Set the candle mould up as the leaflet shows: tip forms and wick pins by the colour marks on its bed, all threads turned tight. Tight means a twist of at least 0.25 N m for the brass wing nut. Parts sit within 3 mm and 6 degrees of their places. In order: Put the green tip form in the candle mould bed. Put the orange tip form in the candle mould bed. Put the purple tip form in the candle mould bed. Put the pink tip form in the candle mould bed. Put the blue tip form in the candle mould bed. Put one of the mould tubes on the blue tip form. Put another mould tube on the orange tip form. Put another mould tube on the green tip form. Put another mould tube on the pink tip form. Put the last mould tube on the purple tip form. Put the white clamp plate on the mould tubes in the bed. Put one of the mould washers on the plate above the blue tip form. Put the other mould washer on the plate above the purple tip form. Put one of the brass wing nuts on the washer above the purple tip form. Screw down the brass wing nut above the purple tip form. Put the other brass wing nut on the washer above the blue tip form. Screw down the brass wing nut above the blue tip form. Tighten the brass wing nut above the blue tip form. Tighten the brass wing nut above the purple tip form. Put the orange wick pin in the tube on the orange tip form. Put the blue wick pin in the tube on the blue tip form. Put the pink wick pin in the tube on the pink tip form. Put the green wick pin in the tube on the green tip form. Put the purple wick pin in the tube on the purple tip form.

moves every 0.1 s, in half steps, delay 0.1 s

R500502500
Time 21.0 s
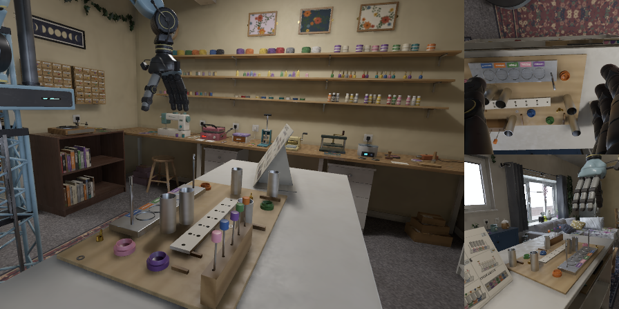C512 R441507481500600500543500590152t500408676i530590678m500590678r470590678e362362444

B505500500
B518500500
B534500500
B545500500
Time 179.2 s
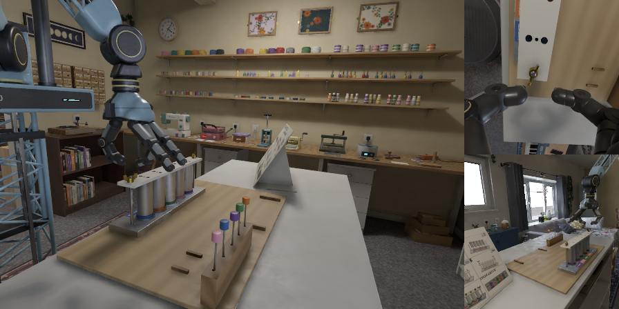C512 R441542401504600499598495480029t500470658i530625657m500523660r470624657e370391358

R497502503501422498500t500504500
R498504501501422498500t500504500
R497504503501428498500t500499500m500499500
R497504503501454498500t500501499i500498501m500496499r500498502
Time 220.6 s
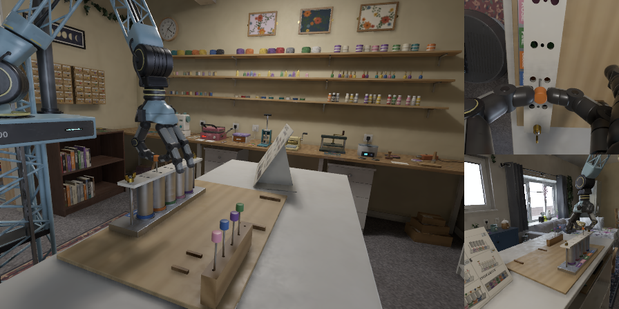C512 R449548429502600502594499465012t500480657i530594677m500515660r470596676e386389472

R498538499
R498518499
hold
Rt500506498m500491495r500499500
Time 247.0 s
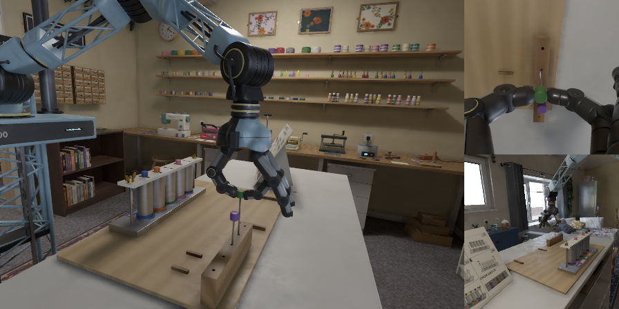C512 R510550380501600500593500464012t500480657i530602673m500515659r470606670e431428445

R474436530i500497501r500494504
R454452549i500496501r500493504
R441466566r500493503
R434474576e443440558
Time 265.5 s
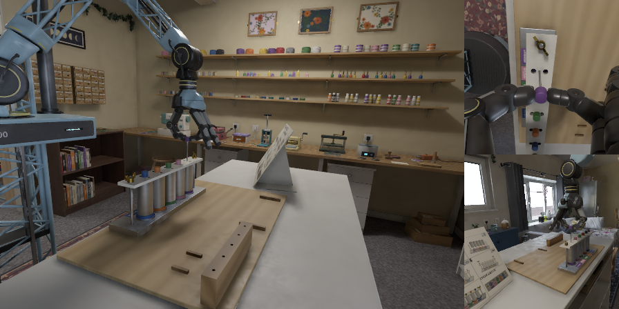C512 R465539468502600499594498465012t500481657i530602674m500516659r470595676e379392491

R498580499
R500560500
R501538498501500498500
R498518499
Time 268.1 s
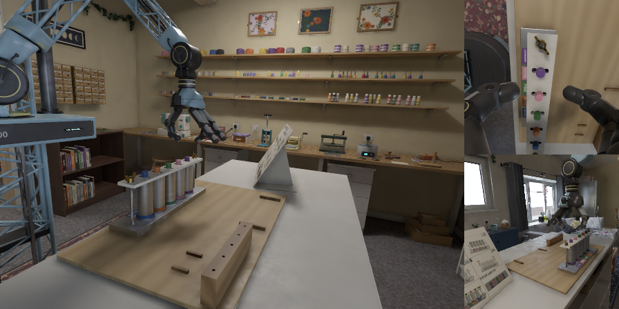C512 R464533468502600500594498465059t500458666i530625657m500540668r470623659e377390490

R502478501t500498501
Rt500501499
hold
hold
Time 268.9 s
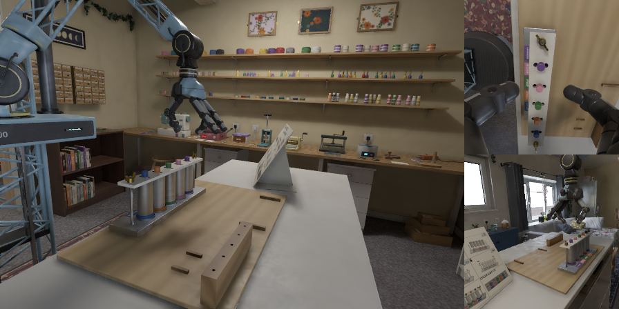C512 R464527468500600500594500465060t500458667i530625657m500541669r470623659e374388488

hold
hold
hold
hold
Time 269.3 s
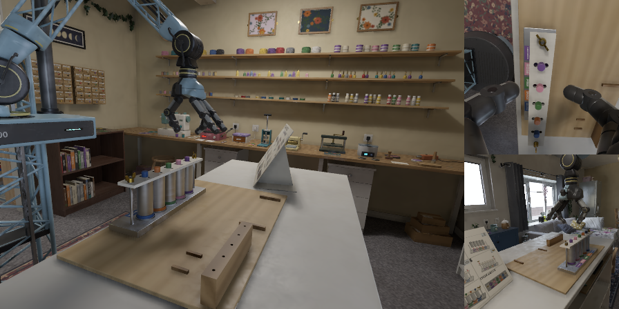C512 R464527468500600500594500465059t500458667i530625657m500541669r470623659e374388488

done
